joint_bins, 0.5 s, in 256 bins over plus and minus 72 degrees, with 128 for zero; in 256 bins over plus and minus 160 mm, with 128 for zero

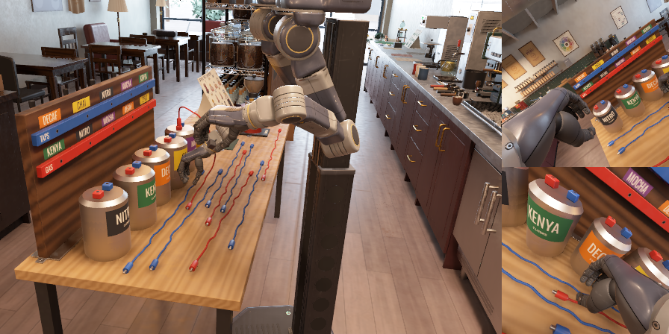R joints -22 -25 0 95 -34 -38 63, 344 -158 102, 10 9 -99, 95 -31 7, 20, tips 15 29 124, 21 64 125, 4 65 125, -12 65 121, -27 68 109. L joints -4 -27 65 129 90 -91 -58, 284 269 395, 37 -30 -88, -78 41 -47, 26, tips 15 -26 125, 21 -67 125, 4 -68 125, -12 -68 121, -28 -70 109. Torso joints 826. Base. Camera 327 1263 734, -13 -92 -37, -99 12 4

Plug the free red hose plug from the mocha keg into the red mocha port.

134 134 123 108 114 141 144 55 128 128 128 128 128 128 128 128 128 128 128 128 128 128 128 128 128 128 128 128 128 128 71 128 128 128 128 128 128 128 128 128 128 128 128 128 128 128 128 128 128 128
